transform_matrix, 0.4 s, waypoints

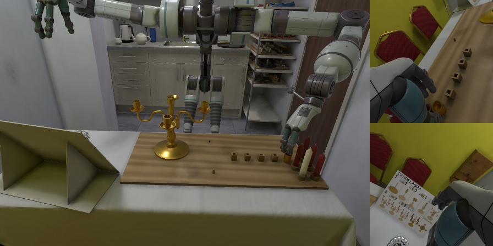R 605 -509 484, 0 0 -100, 100 0 0, 119, tips 21 -14 152, 30 130 154, 6 130 155. L 624 395 90, 0 0 -100, -85 53 0, 44, tips 21 -26 153, 34 -90 155, 9 -90 154. Base. Camera 1419 96 565, -88 -14 -46, -16 99 1
right matrix: -0.001 1.000 -0.002 0.605 1.000 0.001 0.000 -0.509 0.000 -0.002 -1.000 0.484; gripper: 0.119; thumb: 0.021 -0.014 0.152; index: 0.030 0.130 0.154; middle: 0.006 0.130 0.155
left matrix: -0.527 -0.850 0.002 0.624 -0.850 0.527 0.001 0.395 -0.002 -0.001 -1.000 0.090; gripper: 0.044; thumb: 0.021 -0.026 0.153; index: 0.034 -0.090 0.155; middle: 0.009 -0.090 0.154
base: 0.000 0.000 0.000

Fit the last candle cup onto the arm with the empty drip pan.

right matrix: 0.000 1.000 0.000 0.605 1.000 0.000 0.000 -0.509 0.000 0.000 -1.000 0.484
left matrix: -0.535 -0.845 0.003 0.625 -0.845 0.535 0.002 0.395 -0.004 -0.002 -1.000 0.077; gripper: 0.035; thumb: 0.021 -0.032 0.153; index: 0.034 -0.085 0.155; middle: 0.009 -0.085 0.154
